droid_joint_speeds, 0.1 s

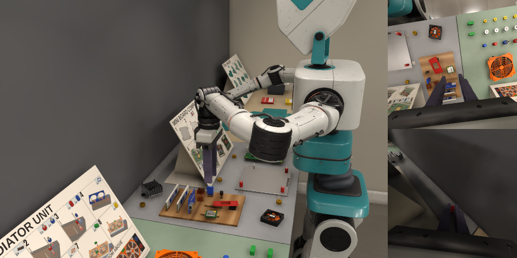R joints 76 52 -102 67 -38 26 -65, 667 -280 33, 58 52 -63, 67 -74 0, 12. L joints 103 71 -94 122 98 -95 51, 371 310 168, 0 0 -100, 0 100 0, 40. Torso joints 400. Base. Camera 81 1303 722, 30 -88 -36, -95 -31 -3

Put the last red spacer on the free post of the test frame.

[0.69, 0.13, -0.58, 0.20, -0.47, 0.46, 0.72, 1.00, 0.00, 0.00, 0.00, 0.00, 0.00, 0.00, 0.00, 0.69, 0.000, 0.000, 0.000, 0.00]
